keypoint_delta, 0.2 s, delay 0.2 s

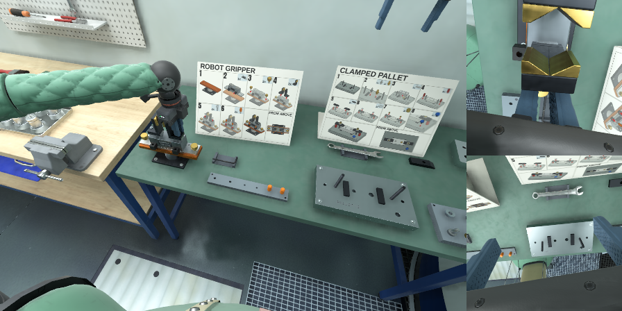R 463 227 657, 0 100 0, 99 0 -15, 110. L -195 540 570, 0 100 0, 39 0 92, 13. Base. Head 8 49. Camera 1556, 0 76 64, 100 0 0

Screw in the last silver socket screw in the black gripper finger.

R500500500500500500500500500 L500499500495501488505501512 B500500500 E500500
